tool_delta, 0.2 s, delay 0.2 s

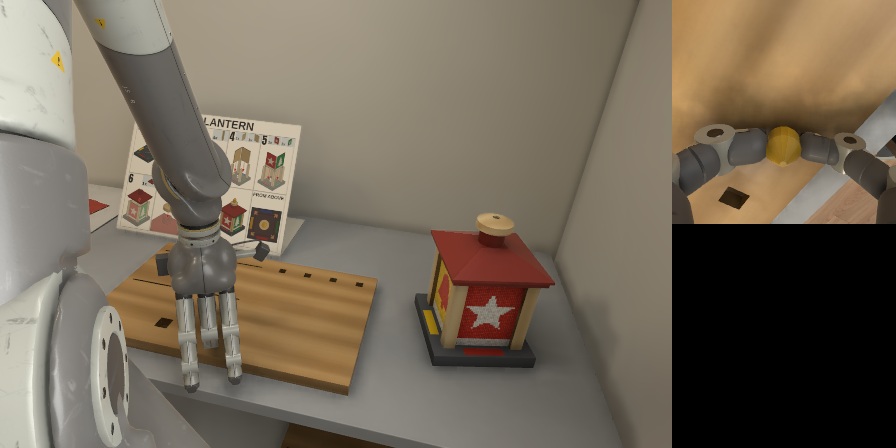R -184 509 573, 0 100 0, 29 0 -96, 19, tips 0 -23 157, 30 112 167, 0 19 159, -30 112 167. Camera 537, 2 46 89, 100 -5 0

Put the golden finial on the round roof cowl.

R506502447500500500485t500514494i500487507m500478488r500487508
